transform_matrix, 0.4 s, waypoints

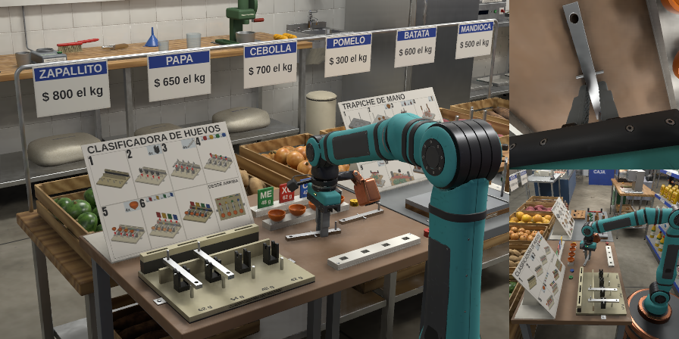R 617 -45 13, 0 0 -100, 99 -11 0, 16. Camera -842 872 767, 85 -42 -32, -44 -90 0
matrix: 0.114 0.993 0.004 0.617 0.993 -0.114 0.004 -0.045 0.004 0.004 -1.000 0.013; gripper: 0.016

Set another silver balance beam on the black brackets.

matrix: 0.110 0.994 0.006 0.617 0.994 -0.110 0.003 -0.043 0.003 0.005 -1.000 0.025; gripper: 0.000
